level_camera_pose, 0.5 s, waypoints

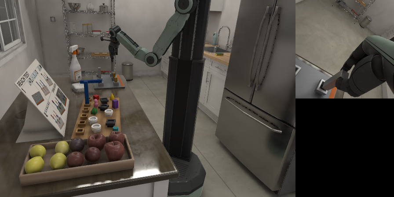R -271 392 1728, 1 100 -1, -22 1 98, 5, tips 21 39 149, 22 72 150, 8 54 76, -14 52 67. Base. Camera 1462, 2 39 92, 100 -4 0
R432598682501600499478501598005t500500500i500500500m500500500r500500500 B500500500

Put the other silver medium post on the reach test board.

R432600682500600500479500598000t502518494i502482493m500500501
